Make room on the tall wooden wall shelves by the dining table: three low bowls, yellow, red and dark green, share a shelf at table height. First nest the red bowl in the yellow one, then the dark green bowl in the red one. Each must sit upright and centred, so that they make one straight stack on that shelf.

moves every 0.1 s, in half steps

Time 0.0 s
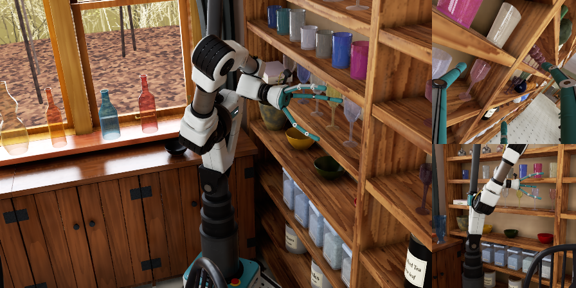C527 R575658617580507440440495420175t500404700i583548700m417548700e489603593

R498498504t500502500i498499500m502499500
Rt500505500i494497501m506497501
Rt500523505i492496501m508496501
Rt500526506i492495501m508495501
Rt500526505i492495501m508495501
Rt500526502i492495500m508495500
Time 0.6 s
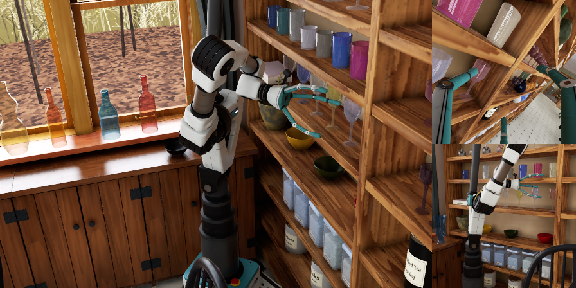C527 R575658618580507440440495420144t500432706i572542701m428542701e489603593

Rt500526501i492495500m508495500
Rt500526500i492496500m508496500
Rt500525497i492496499m508496499
Rt500525496i492496499m508496499
Rt500525495i493496499m507496499
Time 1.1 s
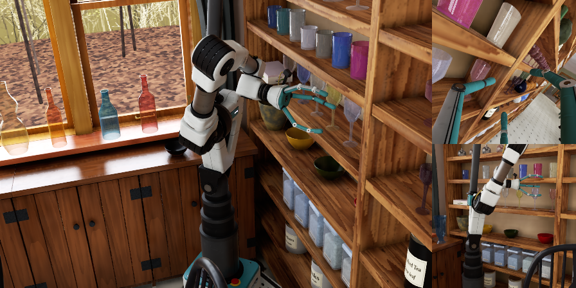C527 R575658618580507440440495420094t500476704i559534700m441534700e489603593

Rt500518496i496497499m504497499
hold
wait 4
R498496504
R498496507
hold
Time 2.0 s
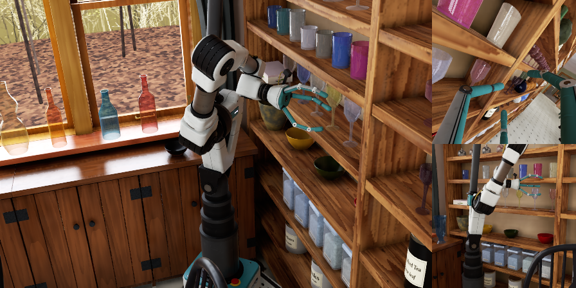C527 R575658618580507440440495420075t500493700i554531699m446531699e489603593

hold
hold
hold
R497494503e505506487
R496482504e518508472
R496466504499500499500e529506461
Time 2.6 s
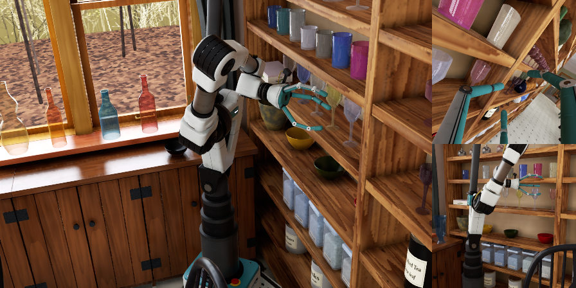C527 R575657618580507440440495420075t500493700i554531699m446531699e490603592

R497448506e531500457
R497434506e524494455
R498432504e518488461
R498436504e514482468
R500444503e512478475
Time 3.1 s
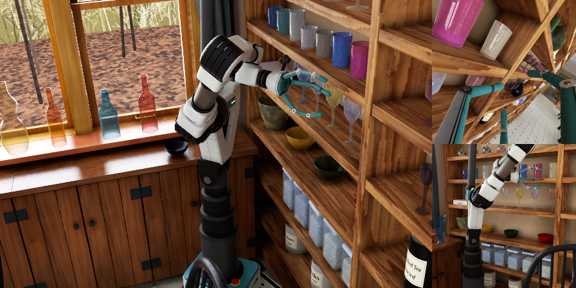C527 R574645618580507440440495420075t500493700i554531699m446531699e496601585

R500446503e509476478
R500448503e511476479
R500448503e511476479
R500450503500500500500e512476481
R501448501e513476479
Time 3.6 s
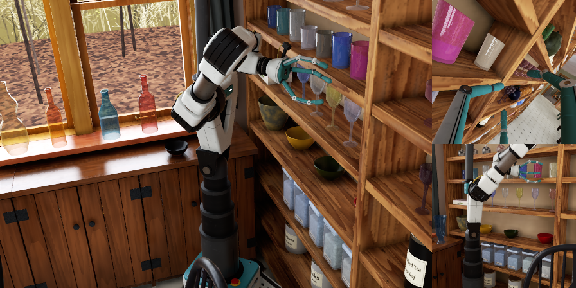C527 R574634618580507440440495420075t500493700i554531699m446531699e498596582

R500452503e512472483
R501464504e510472488
R501480504e506482492
hold
hold
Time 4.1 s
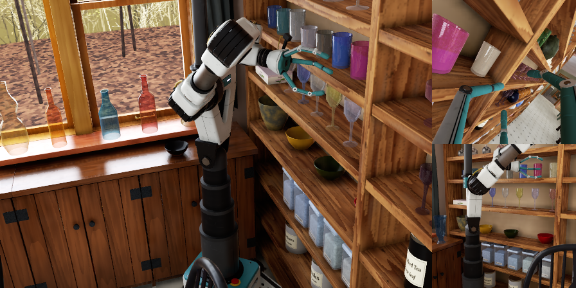C527 R575628618580507440440495420075t500493700i554531699m446531699e501591581

R500496503500500500500
R498496504
hold
hold
B498499503
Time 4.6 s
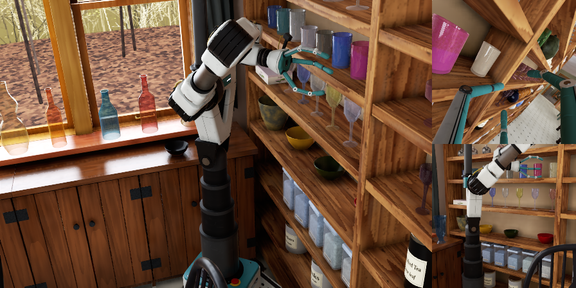C527 R575628618580507440440495420075t500493700i554531699m446531699e501591581

B493497512
B486493525
B478489537
B472486548
B467483557
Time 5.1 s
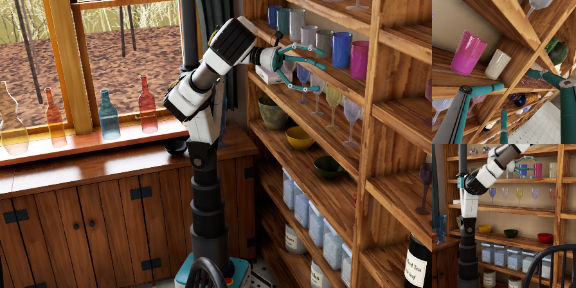C527 R571628631587507451451495413075t500494700i554531699m446531699e503591583

B463481565
B460479571
B458478574
B457477576
B458477576
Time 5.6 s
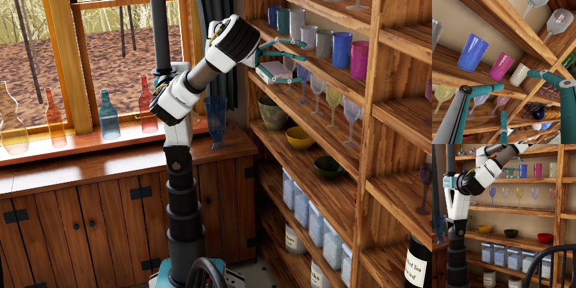C527 R559628655597507477477495403075t500493700i554531699m446531699e506591590

B459478573
B461480568
B465482562
B470484553
B476488543
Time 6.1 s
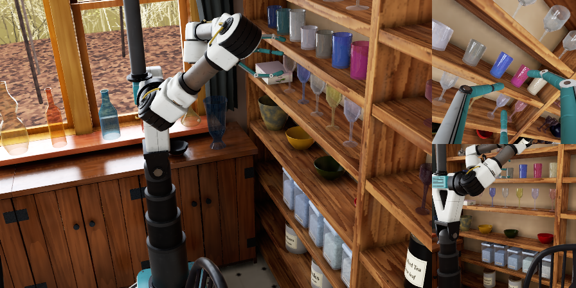C527 R544628672600507500500496400075t500493700i554531699m446531699e508591597

B482491532
B488495520
B495498508
hold
hold
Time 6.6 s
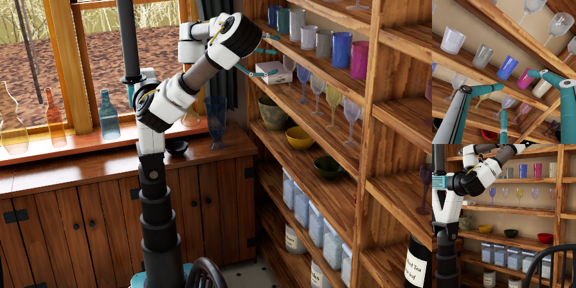C527 R540628676600507505505495400075t500494700i554531699m446531699e508590600

hold
hold
hold
hold
hold
hold
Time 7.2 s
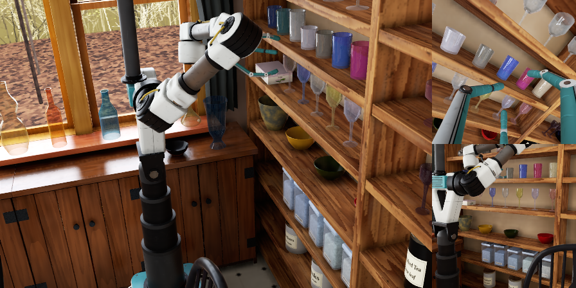C527 R540628675600507505505495400075t500494700i554531699m446531699e508591600

hold
R499502501499500501500
R500510500494498505500
R503522497488498511500
R504538493484496518500
R506556492478494526500
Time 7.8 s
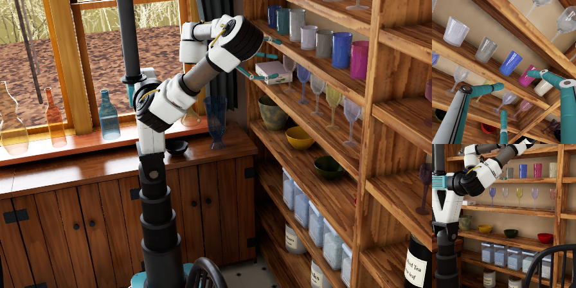C527 R541633675599514506508489401075t500493700i554531699m446531699e508592597

R505572490472490535500e509536445
R500586489468484541500e506542434
R490598487466478548500e505550424
R481610488467472553500e504560417
R468616492470464559500e500570409
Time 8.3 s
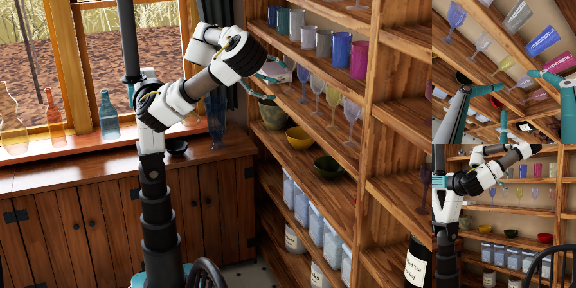C527 R540655672588547512527473408075t500494700i555531699m445531699e510600586

R452618496474456563500e495582401
R436610502481450565500e488586394
R420596512492444565500e479594390
R410574524507438562500e467598389
R404544538522436559500e457602387
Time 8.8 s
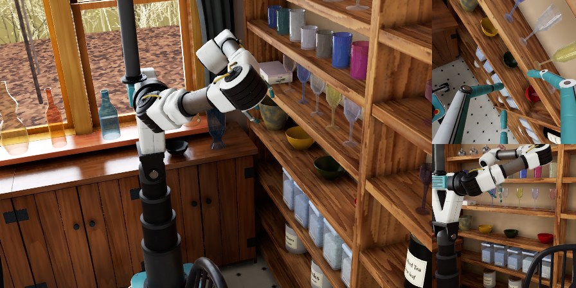C527 R523679675549580534569488429075t500494700i555531699m445531699e508617567

R405504551541436552500e444604391
R420460561560442543500e433604393
R454428559577458538500e424610401
R509430544582490541500
R560462520576524552500
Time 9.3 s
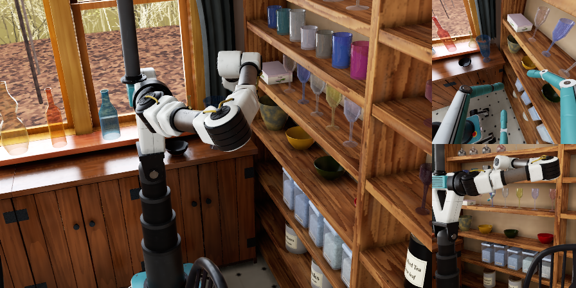C527 R510670689510563577583538458075t500494700i555531699m445531699e496636548

R599502495565546563500
R621534471556558565500
R632558447549566564500
R634576423541570561500
R632594401535574558500
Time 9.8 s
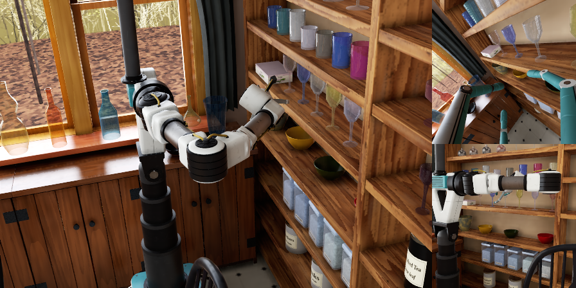C527 R537677680525538589535582455075t500494700i555531699m445531699e482653537

R624612381530574552500
R615624362524576546500
R597634346517576542500
R579636333512574539500
R558636328506572536500
